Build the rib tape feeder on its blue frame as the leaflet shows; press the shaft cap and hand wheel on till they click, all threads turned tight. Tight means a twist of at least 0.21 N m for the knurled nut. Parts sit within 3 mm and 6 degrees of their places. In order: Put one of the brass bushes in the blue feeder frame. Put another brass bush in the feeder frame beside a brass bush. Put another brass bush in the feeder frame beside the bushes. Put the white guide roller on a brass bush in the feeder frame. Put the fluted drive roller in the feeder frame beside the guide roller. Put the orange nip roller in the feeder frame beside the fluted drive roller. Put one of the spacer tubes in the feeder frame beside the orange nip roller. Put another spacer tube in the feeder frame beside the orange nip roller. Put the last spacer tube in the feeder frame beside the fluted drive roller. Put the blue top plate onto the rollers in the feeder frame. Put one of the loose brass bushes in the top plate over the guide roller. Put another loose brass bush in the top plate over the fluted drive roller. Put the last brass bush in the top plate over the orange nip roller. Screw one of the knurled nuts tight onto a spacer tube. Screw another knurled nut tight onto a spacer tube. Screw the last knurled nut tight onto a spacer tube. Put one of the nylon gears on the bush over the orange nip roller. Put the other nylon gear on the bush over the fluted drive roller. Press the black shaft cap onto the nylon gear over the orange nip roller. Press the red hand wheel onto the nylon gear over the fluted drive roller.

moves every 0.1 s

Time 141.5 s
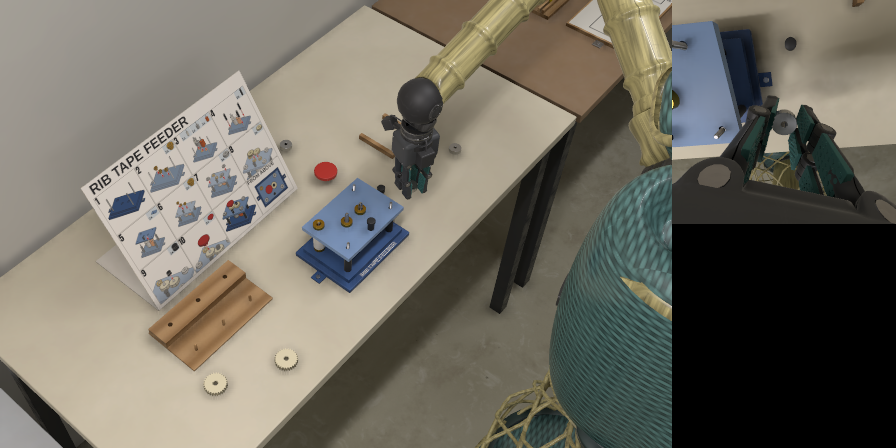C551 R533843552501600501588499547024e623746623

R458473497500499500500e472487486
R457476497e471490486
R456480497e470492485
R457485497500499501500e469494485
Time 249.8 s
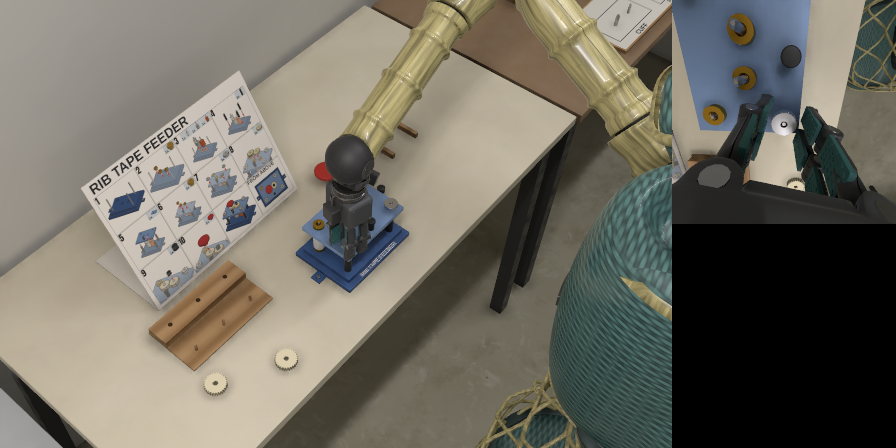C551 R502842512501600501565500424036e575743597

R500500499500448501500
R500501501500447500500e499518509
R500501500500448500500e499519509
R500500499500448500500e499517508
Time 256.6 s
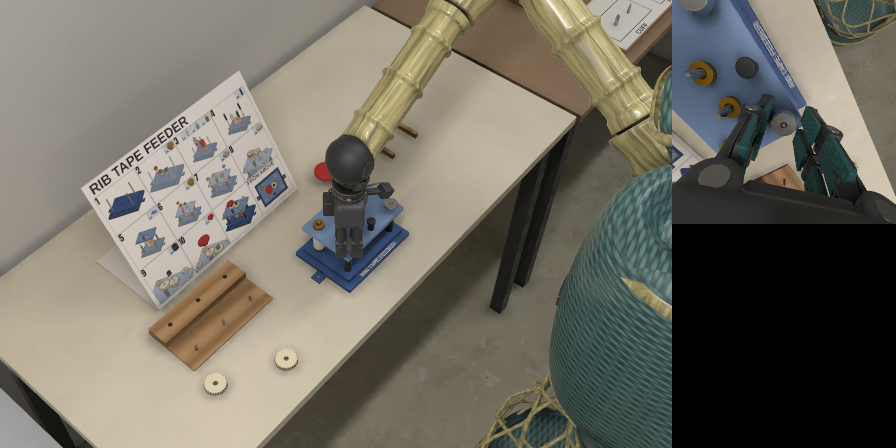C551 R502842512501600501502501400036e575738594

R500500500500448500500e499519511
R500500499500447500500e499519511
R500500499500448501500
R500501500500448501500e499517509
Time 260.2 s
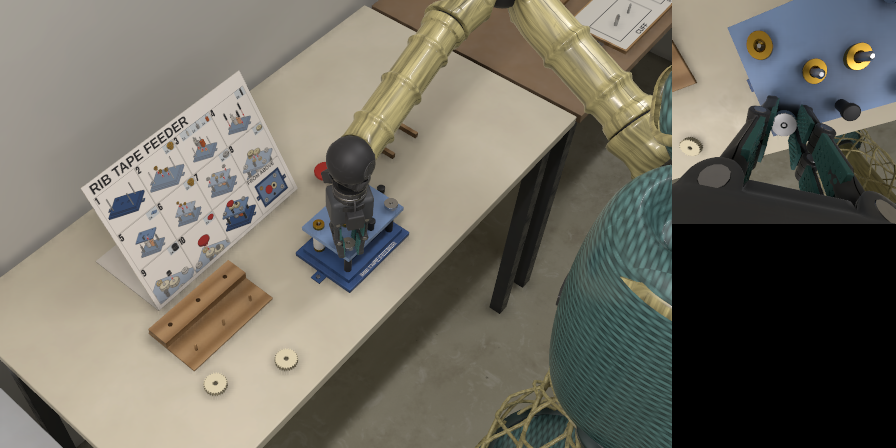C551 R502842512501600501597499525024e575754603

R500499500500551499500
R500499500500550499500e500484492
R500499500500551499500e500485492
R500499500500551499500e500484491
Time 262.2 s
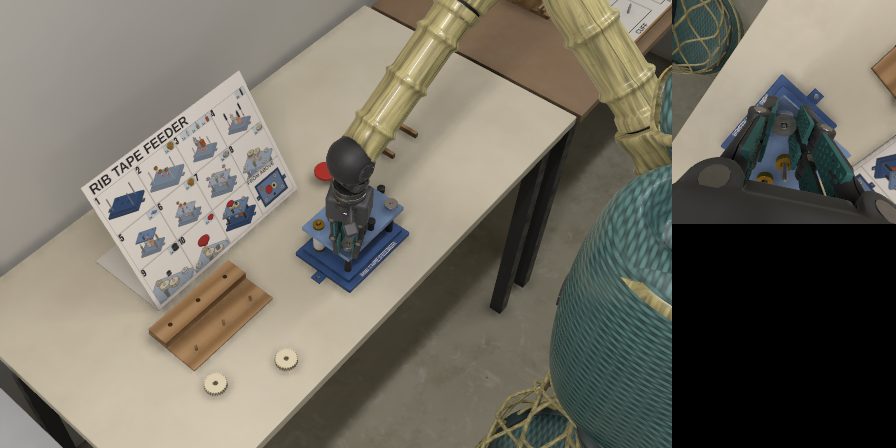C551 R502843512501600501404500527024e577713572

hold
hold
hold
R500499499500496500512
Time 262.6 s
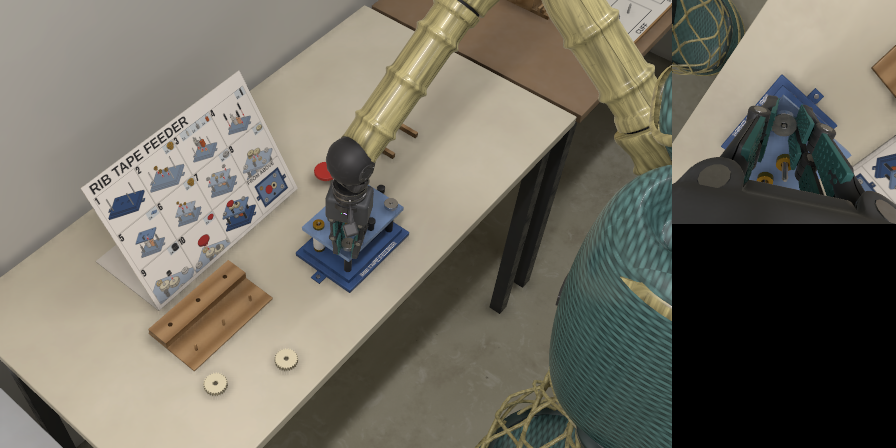C551 R502843512501600501404500527024e577713572

R500499499500492500500
R500499499500485500500
R500500500500476500500e499513515
R500501500500464500500
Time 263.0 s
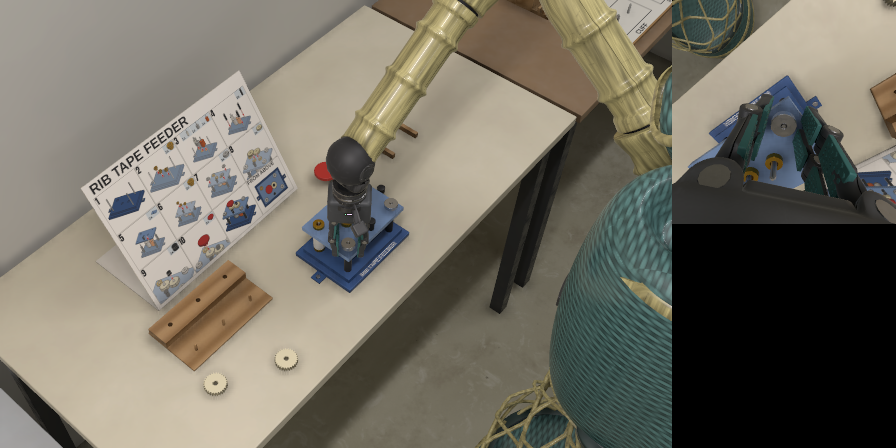C551 R502842512501600501400501505036e577716576

R500500500500453500500e499524525
R500500500500448500500
R500500500500448500500e499526523
R500500500500448500500
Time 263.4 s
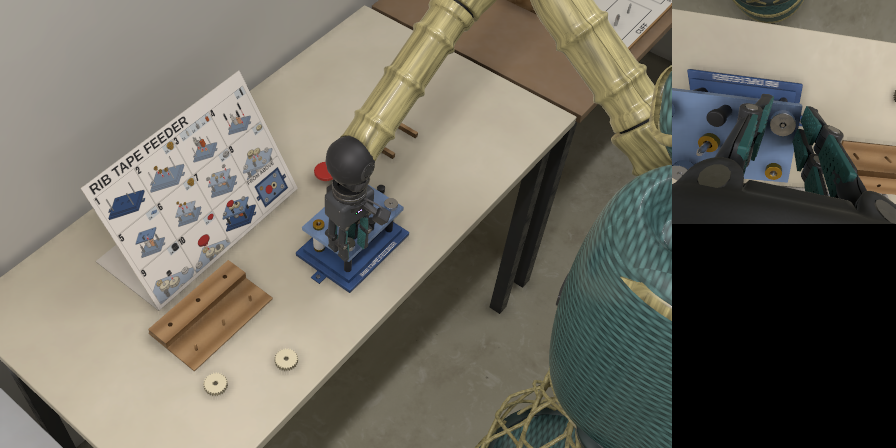C551 R502842512501600501424501436036e576727586

R500501500500447500500e498525519
R500500500500448500500e498524517
R500500500500448500500e498522515
R500500500500447500500e498521513
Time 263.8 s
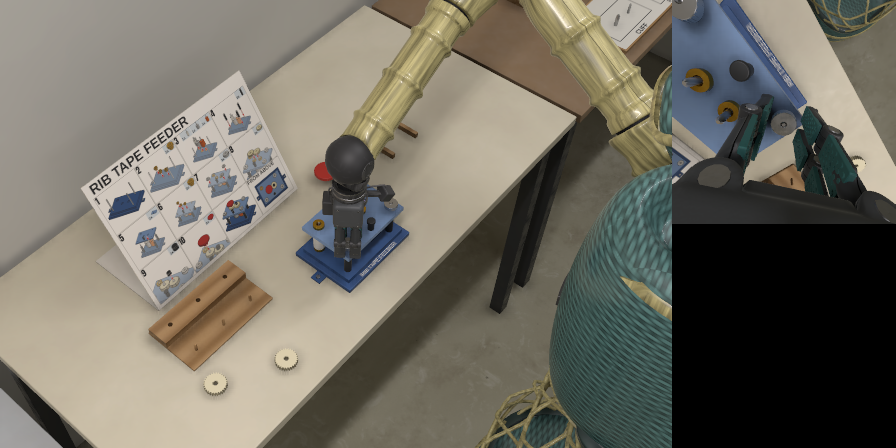C551 R502842512501600501503501400036e575737594

R500500500500448500500e499520512
R500501500500448500500e499520511
R500500500500448501500e499518510
R501500499500447500500e499517509
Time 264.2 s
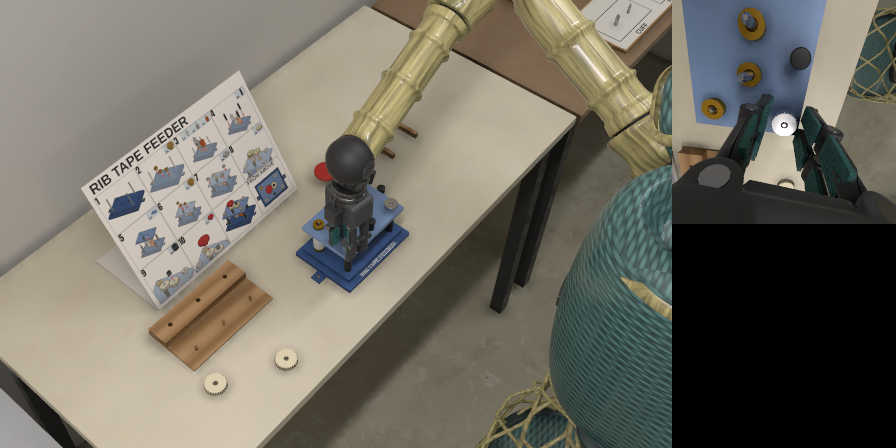C551 R502842512501600501574500432036e575745599

R500500499500447500500e498517508
R500501500500448500500e499517508
R500500500500447501500e499516507
R500500500500447501500e500515507
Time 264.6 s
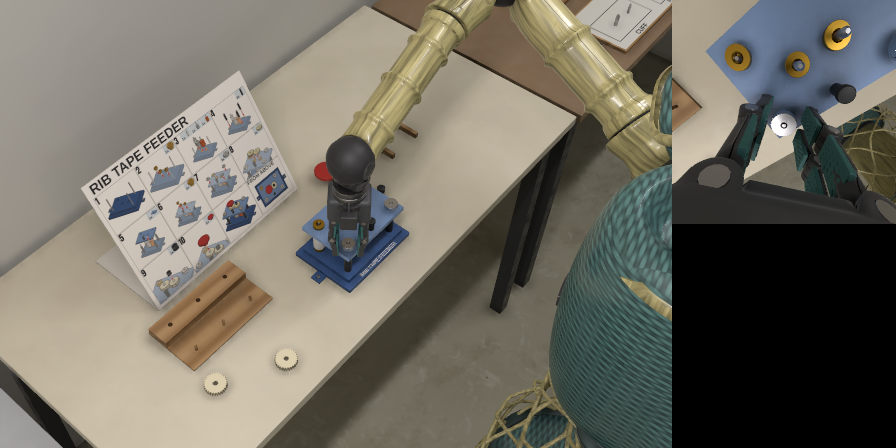C551 R502842512501600501600499506036e575753602

R500500500500448500500e499514506
R500500500500448500500e499515505
R500500499500448500500e499514505
R500500499500448500500e499514505
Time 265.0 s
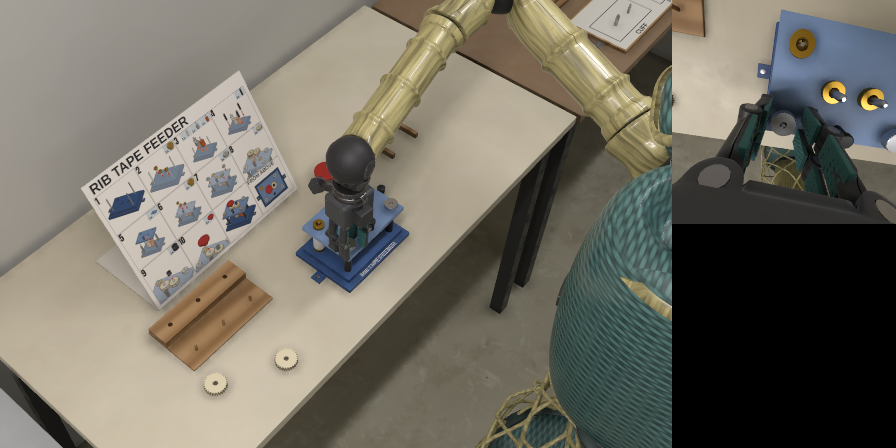C551 R502842512501600501566499575036e574759604

R500500500500449500500
R500501500500450500500e499513504
R500500499500450501500
R500500500500450500500e500511504
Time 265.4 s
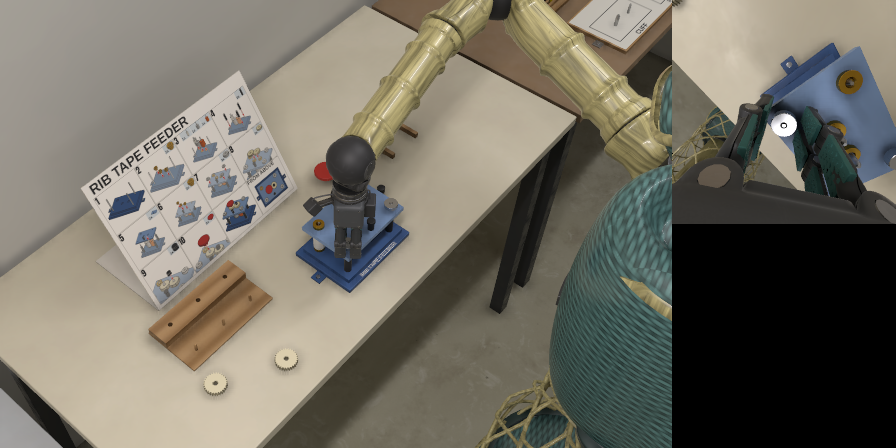C551 R502842512501600501504499600036e574764606

R500499500500451500500e500512504
R500500500500466500500
R500501500500485500500
hold
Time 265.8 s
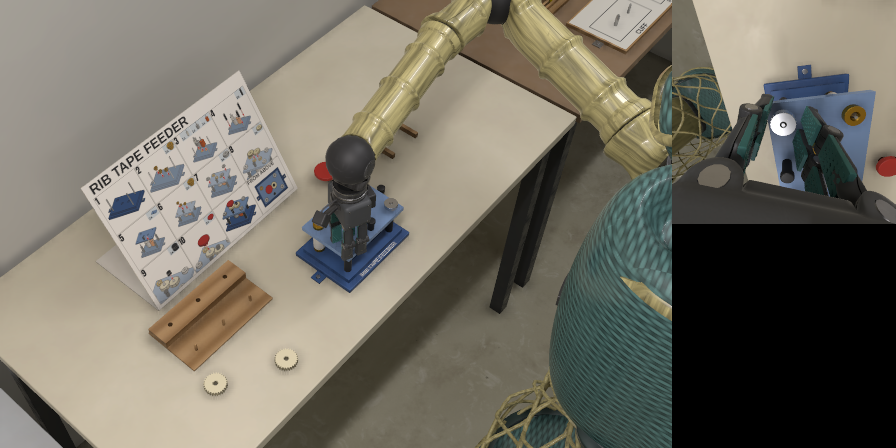C551 R502842512501600501456500590036e574767607

hold
R500499500500501500478
hold
hold
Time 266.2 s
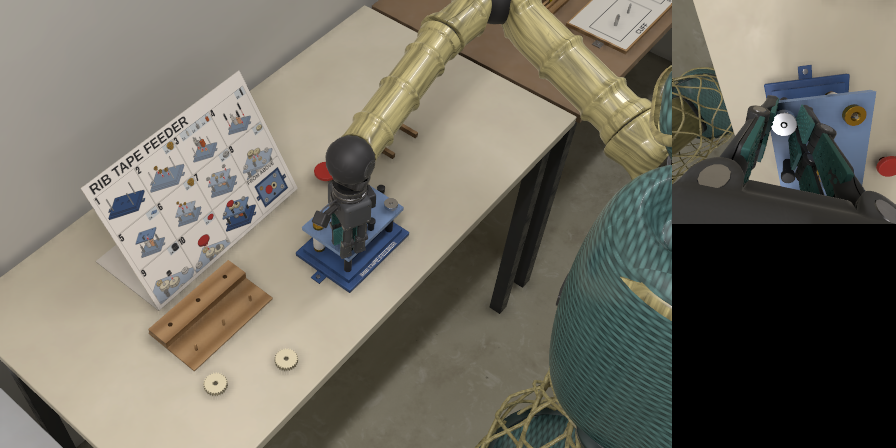C551 R502842512501600500456500590025e574767607

R500500500
hold
R500500500500515500500e500497499
R500500500500536500500e501494499
R500500500500548500500e501491498
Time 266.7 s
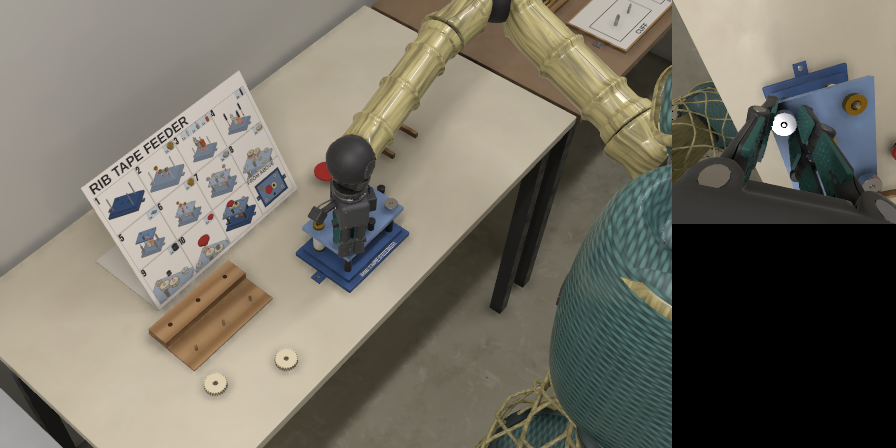C551 R502842512501600500472500596024e574766607

R500500500500551500500e501489497
R500500500500550500500e501487496
R500500500500551500500e500488495
R500500500500551499500e500487495
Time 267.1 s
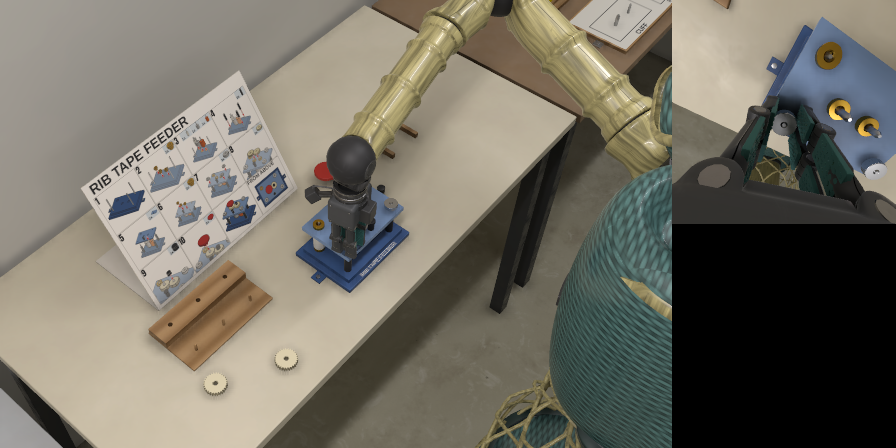C551 R502842512500600501554499584024e574761605

R500500500500551499500e500488495
R500500500500551499500e500488495
R500500500500551499500e500487494
R500500500501550499500e500486494
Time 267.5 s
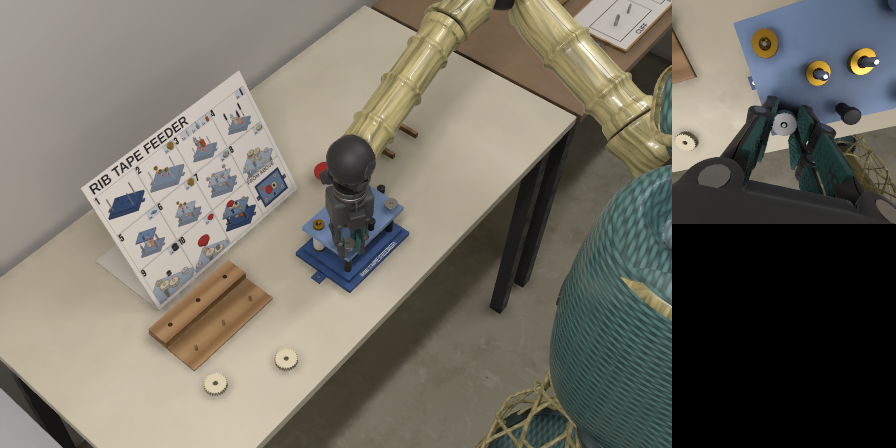C551 R502842512500600500598500522024e575755603

R500500500501550499500
R500500500500551499500e500484492
R500500500500552499500e500486493
R500500500500551499500
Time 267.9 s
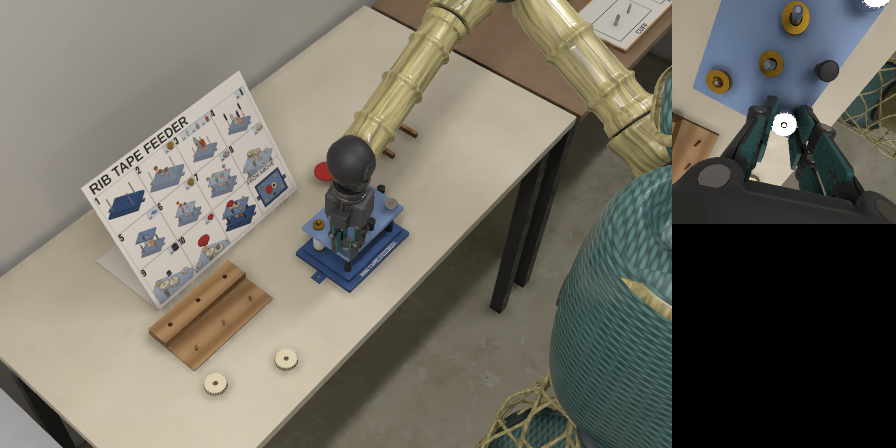C551 R502842512500600501585500448024e575748600

R500500500500550499500e500484491
R500500500500551499500
R500500500500551499500e500483490
R500500499500550499500
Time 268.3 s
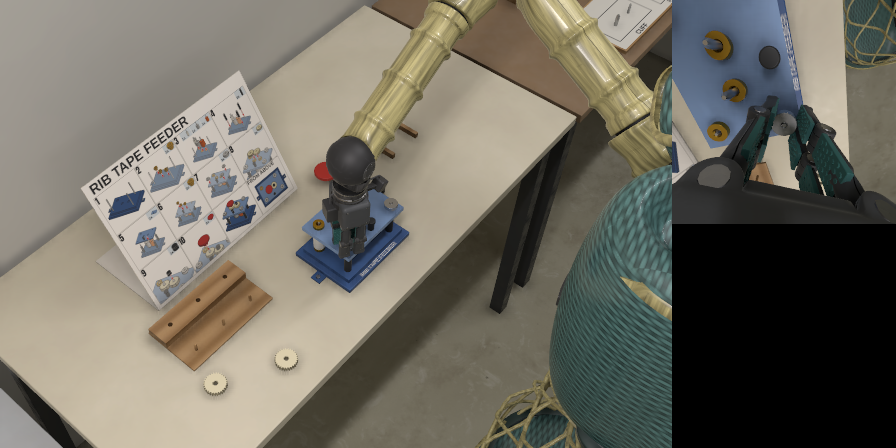C551 R502842512501600501525501403024e575741596

R500500499499551499500e501482489
R500500499499551499500e502483489
R500500499500551500500e501482487
R500500499500551500500
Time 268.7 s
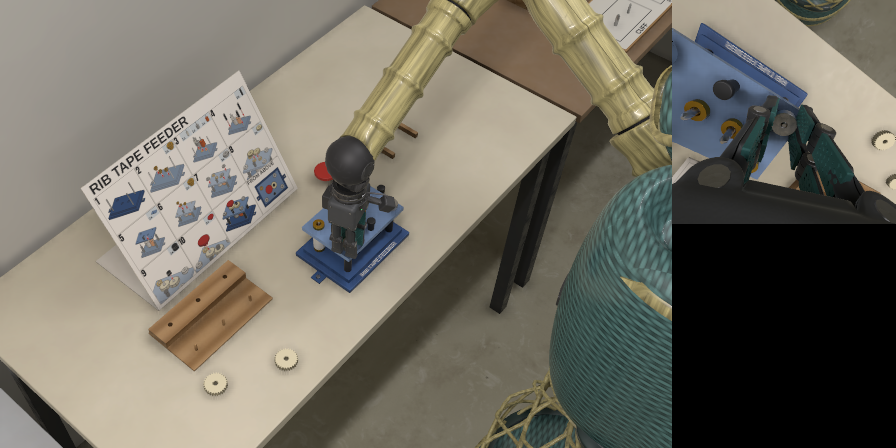C551 R502843512501600501451501413024e576732590

R500500499500551500500e501478483
R500500499500547500500
R500500499500544500500e501481482
R500500499500538500500
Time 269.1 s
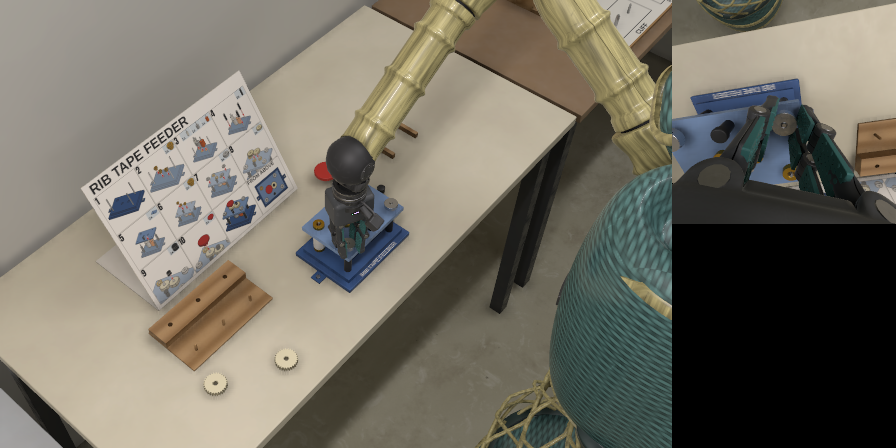C551 R502843512501600500405501468024e576723583

R500500499500531500500
R500500498500525500500e499488488
R500500498500519499500
R500500498500514500500
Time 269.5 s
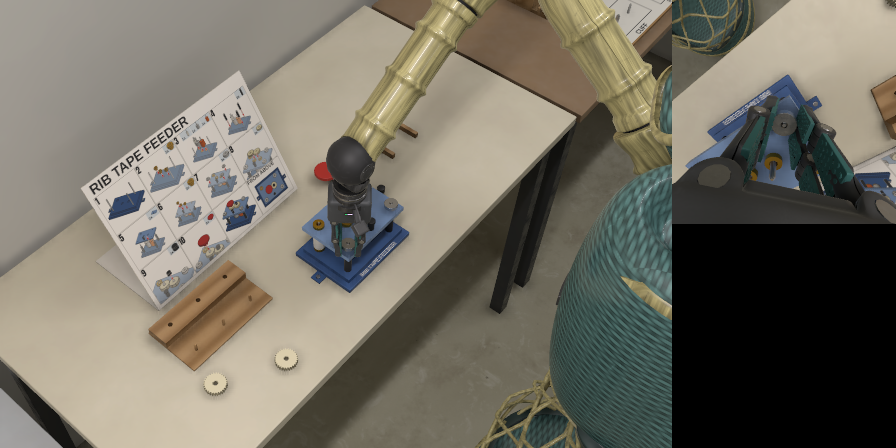C551 R502843512501600501400501506024e576717577

R500500499500511500500
R500500499500507500500
hold
hold
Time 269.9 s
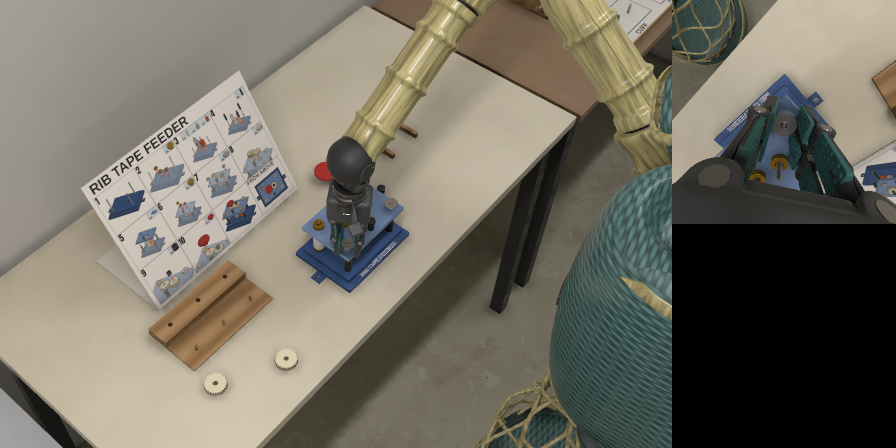C551 R502843512500600501401500516024e577715575

R500499499499501500532
R500498499
hold
R500497499
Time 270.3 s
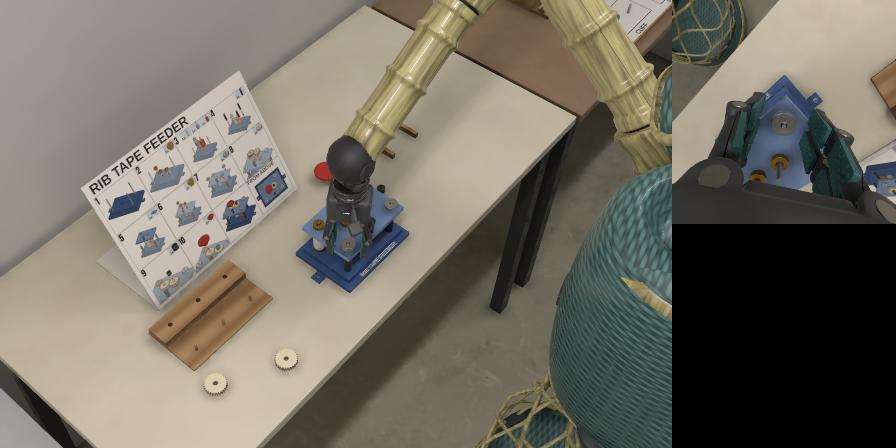C551 R502842512500600500401500516057e577716576

R500491499e504499502
R499486499500499499500e506498503
R497485497500493500500e503500503
R495489492501487500500e498503502
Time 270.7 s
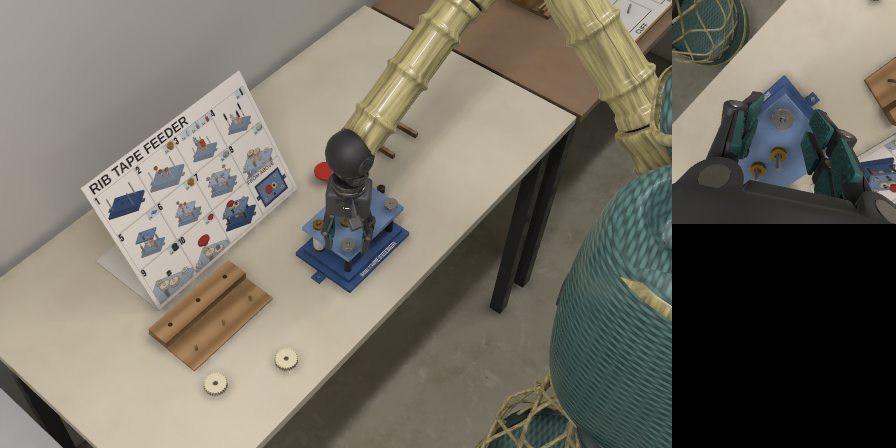C551 R502837511501600500401501512056e579715576

R491495484500484500500
R487501477500483500500
R484504473500483500500e477512488
R483506471500482500500e475515488
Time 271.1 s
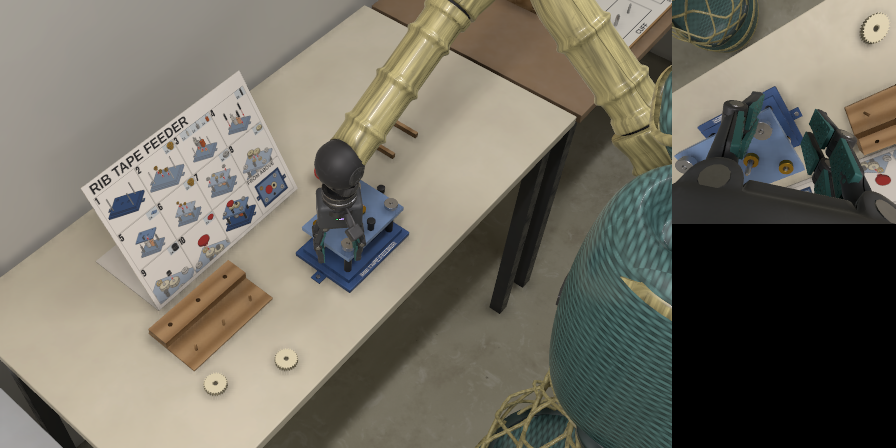C551 R497837502501600501401501487056e572719573

R482507471500482500500e475516487
R483509470500483500500e474516485
R483510471500483500500e475516484
R482511470499482501500e476517483
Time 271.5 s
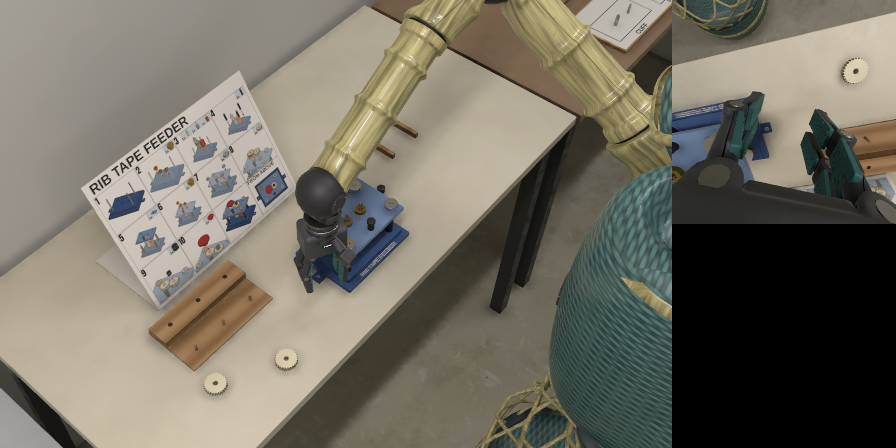C551 R490840491502600501407502464056e560726567

R482512470499483501500e476518483
R483511471500483501500e476519483
R483512472500483501500e477519482
R484514471500482500500e478521481
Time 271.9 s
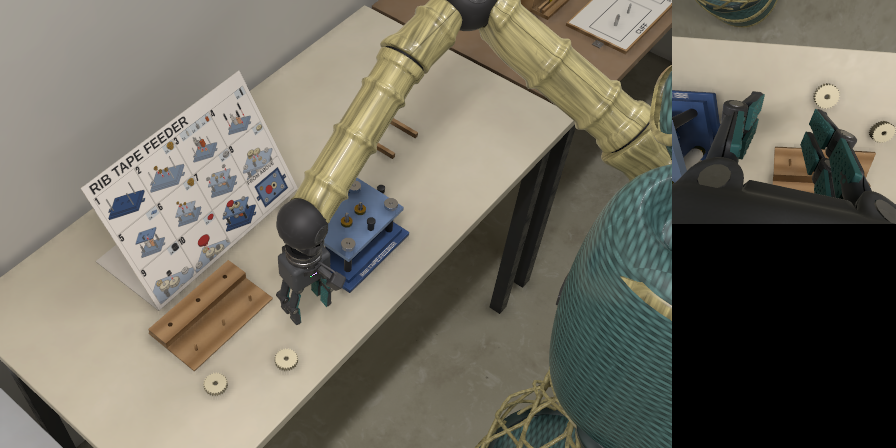C551 R481846477501600501422501438056e550734559

R484514473500483500500e479521482
R485515474499483501500e481520483
R487516477499483501500e483520485
R489516480500482501500e485521487
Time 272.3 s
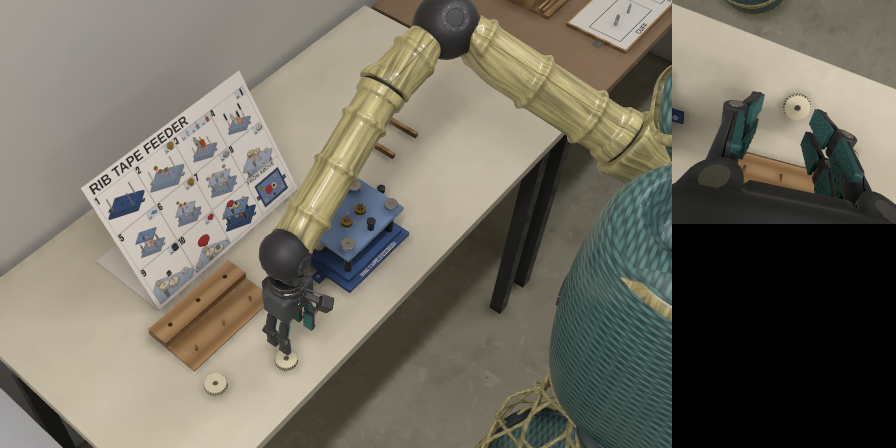C551 R475852466502600500441501420056e541744551

R492515488500483501500
R496514493500485500500
R499512498500491500500
R500510499
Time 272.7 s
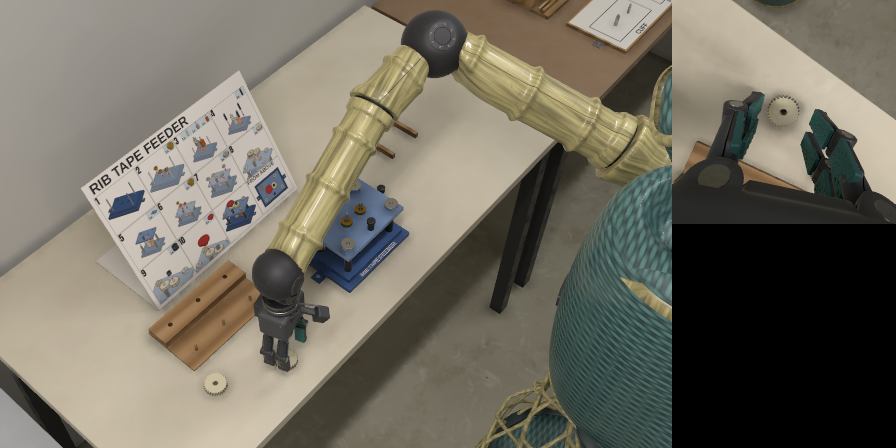C551 R472858462502600501459502409056e537750548

R500506500
hold
hold
hold
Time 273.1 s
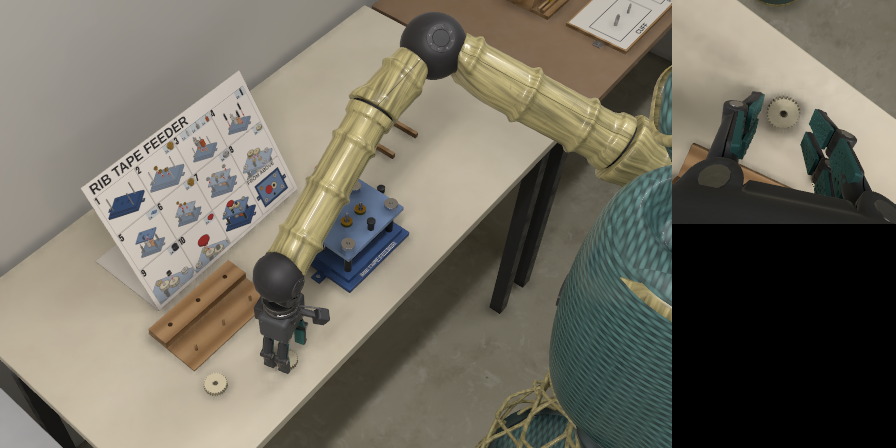C551 R472860462501600501459501409057e537750548

R501506500500497500500
R501511500500495500500e498508504
R501513500e497510503
R500511500500499501500
